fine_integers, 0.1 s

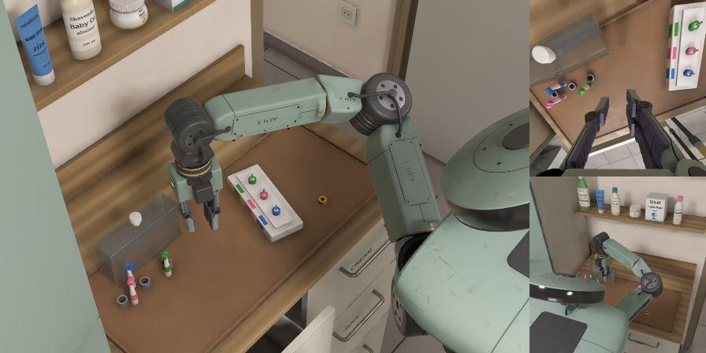R 653 119 146, 0 -1 -100, -42 -91 1, 28. Base. Camera -41 720 1260, 45 -51 -74, -75 -66 0
65268,11879,14557,30580,-6747,-3,2793,0,0,0

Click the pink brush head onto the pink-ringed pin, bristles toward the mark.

66711,18037,14376,29587,-10460,92,2794,-11,-5,0
